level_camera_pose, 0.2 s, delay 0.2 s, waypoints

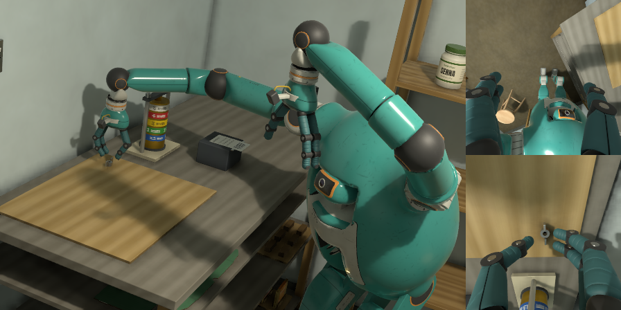R -230 922 2081, -1 100 2, -93 -1 36, 30, tips 0 -24 145, 12 24 146, -12 23 147. L 208 570 1443, 0 100 0, -54 0 84, 126, tips 0 75 145, 12 -74 147, -12 -74 147. Base. Camera 1774, 6 39 92, 99 -15 0
R443731770499600502407499536030t500500500i500500500m500500500 L552642611500600500446500584126t500500500i500500500m500500500 B500500500

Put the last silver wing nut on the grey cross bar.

R442737770499600502407499536017t500504499i500497499m500496500 L552643611500600500446500584126 B501500500
